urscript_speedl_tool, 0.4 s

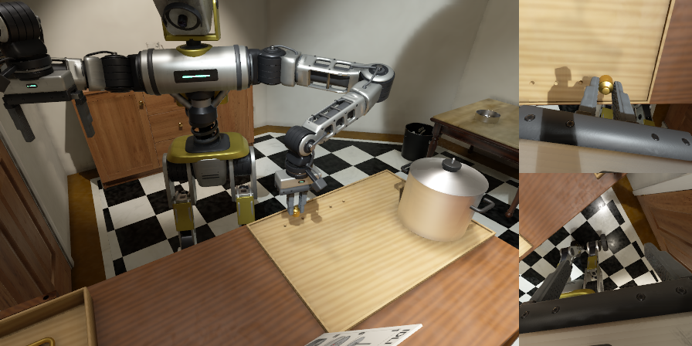R -423 270 575, 0 100 0, -99 0 -14, 110. L 91 541 642, 0 100 0, -96 0 -27, 21. Base. Camera 638, -1 55 84, 100 2 0

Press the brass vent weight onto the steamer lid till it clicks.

speedl(in_tool([0.000, 0.000, 0.000, 0.00, 0.00, 0.00]), a=5) # right
rq_move(0) # right
speedl(in_tool([0.034, -0.217, -0.090, 0.00, 0.00, 0.00]), a=5) # left
rq_move(255) # left
set_base([0.000, 0.000, 0.000])
